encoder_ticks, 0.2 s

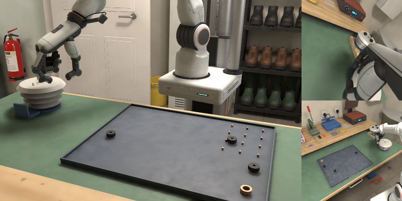R joints 20 13 106 -18 28 8, 661 -211 948, 2 -1 -100, 89 -45 2, 24, tips 24 34 154, 24 98 157, 9 62 106, -14 58 93, -30 55 84. Torso joints 440. Base. Camera 1359 528 1263, -81 -46 -36, -50 87 0
2272,2192,3251,1842,2362,2145,24,24,34,154,24,98,157,9,62,106,-14,58,93,-30,55,84,440,0,0,2048

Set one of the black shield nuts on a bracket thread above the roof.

2206,2200,3272,1746,2351,2297,24,24,35,155,23,98,157,9,62,106,-14,58,93,-30,55,84,440,0,0,2048
